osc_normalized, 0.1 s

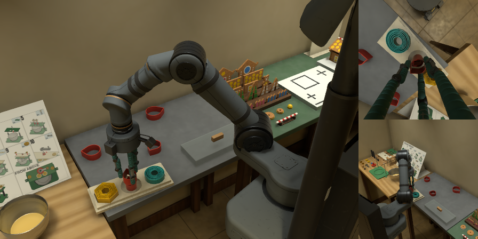R 507 235 76, 0 0 -100, -96 28 0, 44. Base. Camera -233 677 944, 59 -53 -61, -68 -73 -2

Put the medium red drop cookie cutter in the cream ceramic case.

[0.001, -0.001, -0.009, 0.000, 0.000, 0.000, 0.35, 0.000, 0.000, 0.000]
